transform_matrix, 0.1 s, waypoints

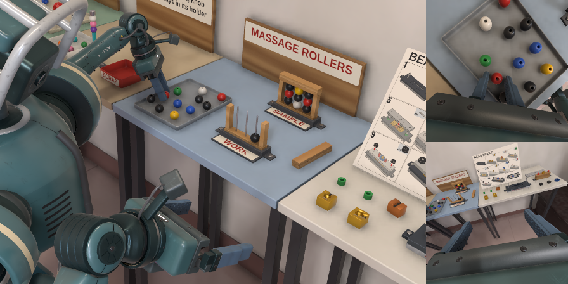R 374 -157 274, 62 66 -42, 73 -68 0, 110. L 206 672 22, 39 -3 -92, -5 -100 2, 33. Base. Camera 385 -776 820, -2 84 -55, 100 5 4
right matrix: 0.288 0.731 0.618 0.374 0.308 -0.682 0.663 -0.157 0.907 0.000 -0.422 0.274; gripper: 0.110
left matrix: 0.921 -0.046 0.386 0.206 -0.036 -0.999 -0.032 0.672 0.387 0.015 -0.922 0.022; gripper: 0.033
base: 0.000 0.000 0.000

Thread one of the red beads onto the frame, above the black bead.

left matrix: 0.921 -0.046 0.387 0.206 -0.036 -0.999 -0.032 0.672 0.388 0.015 -0.922 0.022
base: 0.000 0.000 -0.001
